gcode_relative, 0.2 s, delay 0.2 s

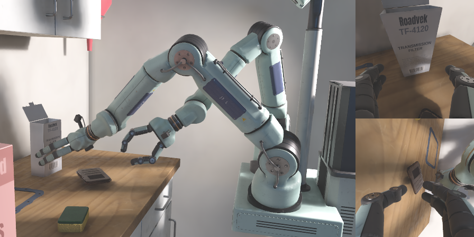R 562 132 1015, 75 29 -59, 58 11 80, 36, tips 0 -30 177, 15 29 178, -15 29 178. L 825 146 997, 80 -26 -54, -31 -95 0, 151, tips 0 88 177, 15 -86 178, -15 -86 178. Camera 144 1338 1380, 20 -96 -18, -98 -21 4

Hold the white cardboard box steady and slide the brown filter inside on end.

T1 G91 G1 X-0.1 Y12.4 Z-7.4 A-1.4 B-1.7 C0.3 S36.4
T2 G91 G1 X21.7 Y-7.0 Z-6.9 A0.0 B0.0 C0.0 S151.6
